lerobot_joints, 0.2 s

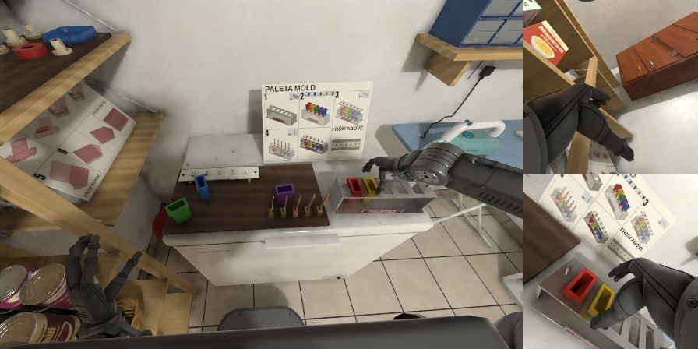R joints 71 85 -86 119 55 -50 48, 470 -366 125, 0 1 -100, 100 -2 0, 73, tips 12 -4 104, 20 82 106, 6 82 105, -8 33 55, -17 33 48. L joints -61 8 12 135 16 53 21, 262 269 215, 99 -15 6, 1 -30 -95, 81, tips 13 10 103, 18 -89 104, 3 -90 105, -11 -90 102, -24 -88 86. Torso joints 773. Base. Head -3 50. Camera 127 -6 588, 64 -3 -77, -5 -100 0
{"right_j1.pos": 70.9, "right_j2.pos": 85.2, "right_j3.pos": -85.7, "right_j4.pos": 118.8, "right_j5.pos": 54.8, "right_j6.pos": -49.6, "right_j7.pos": 48.3, "right_grip.pos": 91, "right_thumb_x.pos": 12.1, "right_thumb_y.pos": -3.7, "right_thumb_z.pos": 104.3, "right_index_x.pos": 20.2, "right_index_y.pos": 82.0, "right_index_z.pos": 105.7, "right_middle_x.pos": 5.5, "right_middle_y.pos": 81.7, "right_middle_z.pos": 105.3, "right_ring_x.pos": -7.9, "right_ring_y.pos": 33.5, "right_ring_z.pos": 55.0, "right_little_x.pos": -17.4, "right_little_y.pos": 32.5, "right_little_z.pos": 48.4, "left_j1.pos": -61.1, "left_j2.pos": 7.6, "left_j3.pos": 12.1, "left_j4.pos": 134.9, "left_j5.pos": 15.9, "left_j6.pos": 53.3, "left_j7.pos": 20.6, "left_grip.pos": 100, "left_thumb_x.pos": 12.6, "left_thumb_y.pos": 10.4, "left_thumb_z.pos": 103.3, "left_index_x.pos": 17.7, "left_index_y.pos": -89.1, "left_index_z.pos": 104.2, "left_middle_x.pos": 3.3, "left_middle_y.pos": -89.6, "left_middle_z.pos": 105.2, "left_ring_x.pos": -10.5, "left_ring_y.pos": -90.1, "left_ring_z.pos": 102.1, "left_little_x.pos": -23.6, "left_little_y.pos": -87.9, "left_little_z.pos": 85.7, "t1.pos": 773.1, "forward.pos": 0.0, "left.pos": 0.0, "turn_left.pos": 0.0, "pan.pos": -2.9, "tilt.pos": 50.4}

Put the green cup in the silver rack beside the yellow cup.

{"right_j1.pos": 73.6, "right_j2.pos": 81.8, "right_j3.pos": -83.4, "right_j4.pos": 124.1, "right_j5.pos": 57.9, "right_j6.pos": -54.3, "right_j7.pos": 45.2, "right_grip.pos": 90, "right_thumb_x.pos": 12.2, "right_thumb_y.pos": -3.7, "right_thumb_z.pos": 104.4, "right_index_x.pos": 20.2, "right_index_y.pos": 82.0, "right_index_z.pos": 105.7, "right_middle_x.pos": 5.5, "right_middle_y.pos": 81.9, "right_middle_z.pos": 105.3, "right_ring_x.pos": -8.0, "right_ring_y.pos": 33.5, "right_ring_z.pos": 55.2, "right_little_x.pos": -17.5, "right_little_y.pos": 32.6, "right_little_z.pos": 49.2, "left_j1.pos": -61.1, "left_j2.pos": 7.6, "left_j3.pos": 12.1, "left_j4.pos": 134.9, "left_j5.pos": 15.9, "left_j6.pos": 53.2, "left_j7.pos": 20.6, "left_grip.pos": 100, "left_thumb_x.pos": 12.7, "left_thumb_y.pos": 10.3, "left_thumb_z.pos": 103.3, "left_index_x.pos": 17.7, "left_index_y.pos": -89.0, "left_index_z.pos": 104.3, "left_middle_x.pos": 3.3, "left_middle_y.pos": -89.5, "left_middle_z.pos": 105.3, "left_ring_x.pos": -10.5, "left_ring_y.pos": -90.1, "left_ring_z.pos": 102.1, "left_little_x.pos": -23.6, "left_little_y.pos": -87.9, "left_little_z.pos": 85.7, "t1.pos": 773.1, "forward.pos": 0.0, "left.pos": 0.0, "turn_left.pos": 0.0, "pan.pos": -2.7, "tilt.pos": 50.4}
